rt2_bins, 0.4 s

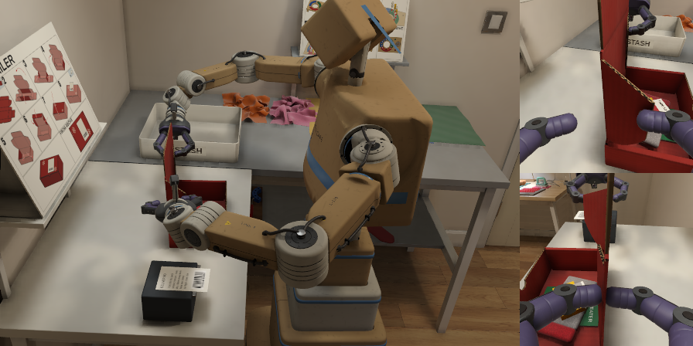R 496 -78 967, -3 94 -34, 100 2 -3, 0, tips 0 -11 130, 0 6 128. L 481 152 973, 23 -91 -35, -97 -25 3, 49, tips 0 33 131, 0 -32 131. Base. Camera 351 1181 1680, -7 -85 -52, -100 5 6

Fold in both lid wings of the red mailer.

0 128 128 128 128 128 128 255 128 128 128 128 128 127 125 102 124 126 128 82 178 128 122 126 128 135 126 128 128 128
